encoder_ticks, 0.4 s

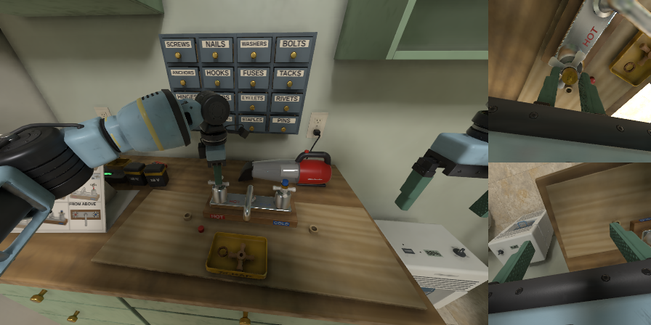R joints 140 58 -88 109 -68 108 -126, 425 -302 244, -1 0 -100, 0 100 0, 110. L joints 123 24 -88 77 97 -98 161, 574 140 149, 1 1 -100, -95 -31 -1, 29. Torso joints 434. Base. Head 7 32. Camera 188 11 455, 84 11 -54, 12 -99 0
3638,2713,1046,3287,1274,3278,616,110,3450,2326,1047,2922,3146,930,3879,29,434,0,0,2048,2129,2418

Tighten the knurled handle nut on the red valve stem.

3638,2713,1046,3288,1274,3278,616,110,3438,2325,1066,2919,3136,919,3301,0,434,0,0,2048,2130,2417
